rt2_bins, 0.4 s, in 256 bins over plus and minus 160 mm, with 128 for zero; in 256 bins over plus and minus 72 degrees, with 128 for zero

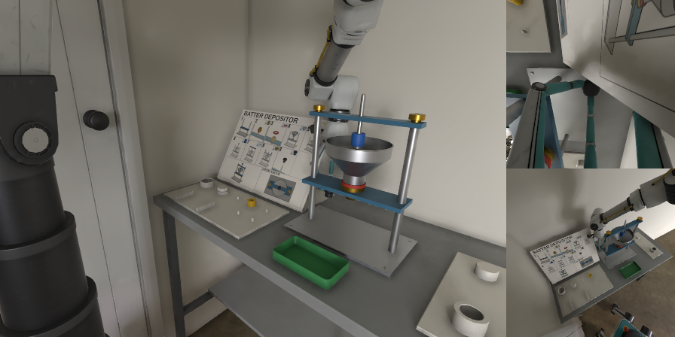R 618 -380 67, -6 3 -100, 60 -80 -6, 30, tips 0 -21 198, 19 11 198, -19 11 198. Base. Camera -224 -468 402, 88 36 -32, 38 -93 0

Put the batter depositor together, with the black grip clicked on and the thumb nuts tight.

0 143 109 184 128 128 128 233 128 128 128 128 128 128 128 128 128 128 128 128
